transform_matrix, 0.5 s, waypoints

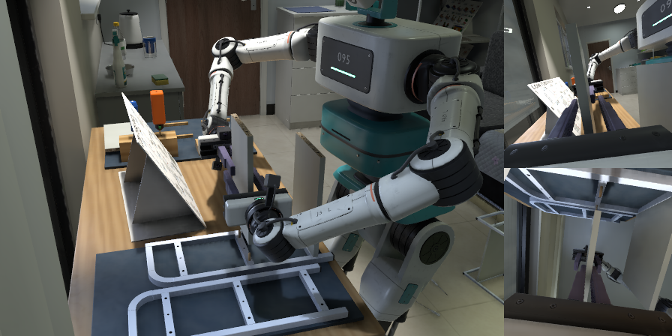R 424 8 207, 17 99 -1, -99 17 0, 12. L 431 47 208, -17 -99 1, -99 17 -1, 50. Base. Camera 797 914 675, -37 -82 -43, -91 41 0
right matrix: -0.005 -0.986 0.169 0.424 -0.005 0.169 0.986 0.008 -1.000 0.004 -0.006 0.207; gripper: 0.012
left matrix: -0.004 -0.986 -0.168 0.431 0.007 0.168 -0.986 0.047 1.000 -0.006 0.007 0.208; gripper: 0.050
base: 0.000 0.000 0.000

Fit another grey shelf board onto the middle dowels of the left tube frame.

right matrix: 0.002 -0.985 0.170 0.424 -0.003 0.170 0.985 0.007 -1.000 -0.003 -0.003 0.208; gripper: 0.052
left matrix: -0.005 -0.986 -0.167 0.431 0.007 0.167 -0.986 0.047 1.000 -0.006 0.006 0.208; gripper: 0.000
